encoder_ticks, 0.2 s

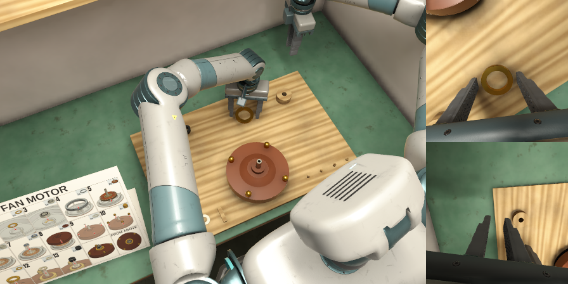R joints 98 44 -102 84 -84 84 -38, 680 -330 177, 0 0 -100, -98 22 0, 27. L joints 95 -8 -123 73 107 -60 -135, 599 -129 30, 0 0 -100, 50 86 0, 76. Torso joints 762. Base. Camera 21 214 1128, 42 -16 -89, -41 -91 -3
3165,2551,885,3008,1096,3006,1616,27,3133,1954,650,2879,3260,1369,514,76,762,0,0,2048

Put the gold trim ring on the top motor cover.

3165,2551,885,3008,1096,3006,1616,27,3133,1954,650,2878,3261,1367,513,36,762,0,0,2048
